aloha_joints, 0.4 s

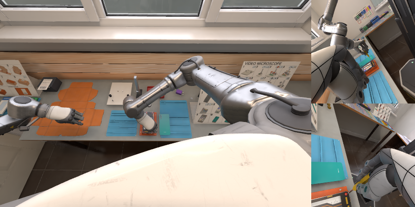R joints 60 23 -96 105 93 -90 -115, 346 -66 121, -4 -5 -100, -85 -52 6, 4, tips 17 42 133, 26 62 135, 7 63 135, -11 36 73. L joints 42 73 -79 87 -35 63 60, 452 302 240, -9 -29 -95, 30 91 -30, 0, tips 23 -48 87, 19 -50 134, 6 -47 80, -11 -44 71. Torso joints 918. Base. Head -18 60. Camera 119 -18 836, 47 -16 -87, -31 -95 0
[0.728, 1.273, -1.372, 1.518, -0.610, 1.105, 1.045, 0.00, 0.023, -0.048, 0.087, 0.019, -0.050, 0.134, 0.006, -0.047, 0.080, -0.011, -0.044, 0.071, 1.051, 0.395, -1.674, 1.841, 1.618, -1.568, -2.004, 0.04, 0.017, 0.042, 0.133, 0.026, 0.062, 0.135, 0.007, 0.063, 0.135, -0.011, 0.036, 0.073, 0.918, 0.000, 0.000, 0.000, -0.315, 1.046]

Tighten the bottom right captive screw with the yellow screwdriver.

[0.728, 1.273, -1.372, 1.519, -0.610, 1.105, 1.045, 0.00, 0.023, -0.048, 0.087, 0.018, -0.051, 0.134, 0.006, -0.047, 0.080, -0.011, -0.044, 0.071, 1.045, 0.391, -1.680, 1.830, 1.609, -1.564, -2.010, 0.00, 0.021, 0.061, 0.125, 0.024, 0.052, 0.131, 0.006, 0.053, 0.130, -0.011, 0.036, 0.073, 0.918, 0.000, 0.000, 0.000, -0.313, 1.046]
